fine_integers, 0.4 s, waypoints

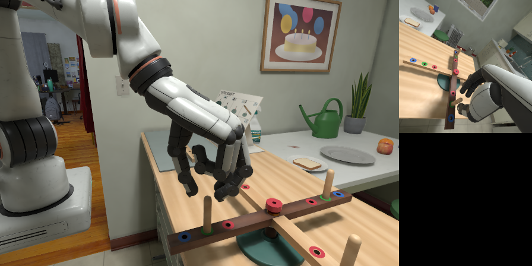R 400 -377 174, 0 -1 -100, 89 -46 0, 28, tips 21 42 176, 34 91 178, 9 91 178, -14 56 89, -31 56 82. Base. Camera 247 -666 367, 42 86 -28, 90 -43 1
40049,-37749,17357,26817,16218,-72,2765,2099,4212,17604,3410,9114,17789,888,9100,17758,-1377,5580,8895,-3076,5578,8195,0,0,0

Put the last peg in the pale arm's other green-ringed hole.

42177,-30525,19582,26486,16742,-62,2765,2102,4138,17605,3353,9100,17719,885,9106,17754,-1411,5686,9253,-2960,5563,8432,-1,5,0
